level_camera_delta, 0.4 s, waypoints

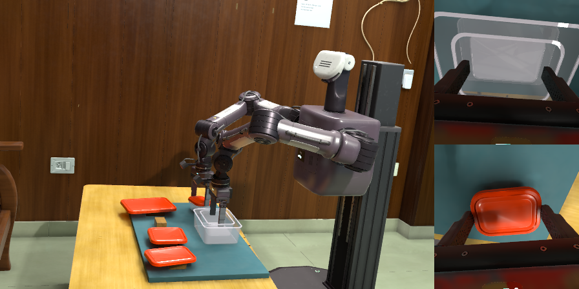R -6 678 2047, -1 100 0, -51 0 86, 99. L 61 666 1810, 0 100 0, -25 0 97, 107. Base. Camera 751, 2 21 98, 100 -9 0

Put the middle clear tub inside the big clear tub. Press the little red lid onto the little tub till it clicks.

R499512500500500500492 L501518500500501501492 B500500500
